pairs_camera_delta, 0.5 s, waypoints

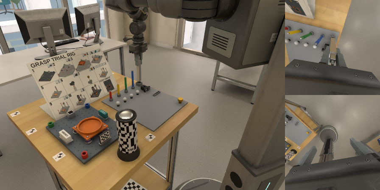R 501 -429 895, 1 85 53, 94 -19 28, 110. L -23 -194 1148, 1 85 53, 66 -41 63, 19. Base. Camera 601, -1 -85 -53

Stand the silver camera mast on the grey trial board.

R: position x=+0 y=+0 z=+0 rotation rx=+0.1 ry=+0.0 rz=+0.0 | L: position x=+8 y=+29 z=-75 rotation rx=-0.1 ry=+0.0 rz=-0.1 grip=-19 | base forward=+0 left=+0 turn_left=+0.0
